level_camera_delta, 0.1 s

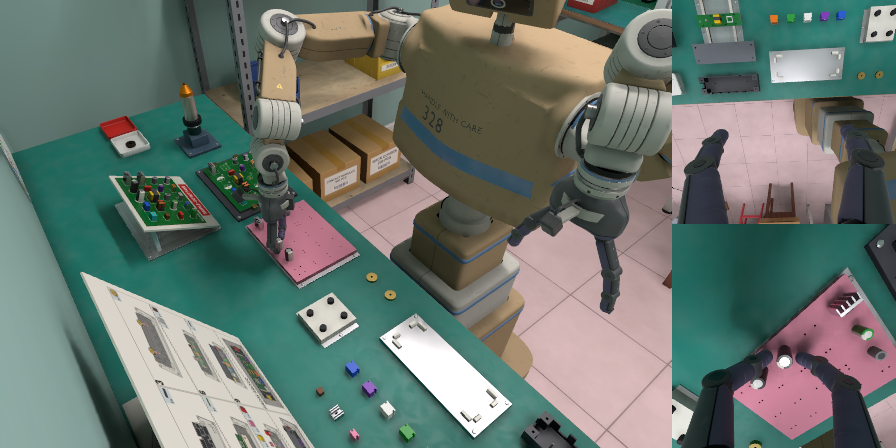R -125 752 751, 0 100 0, 15 0 99, 26, tips 0 -21 146, 0 21 146. L 309 496 443, 0 100 0, -59 0 81, 126, tips 0 75 146, 0 -74 147. Base. Camera 787, 0 68 73, 100 0 0

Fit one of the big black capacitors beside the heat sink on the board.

R500502500500500500501i500500500 L500500500500500500500 B500500500
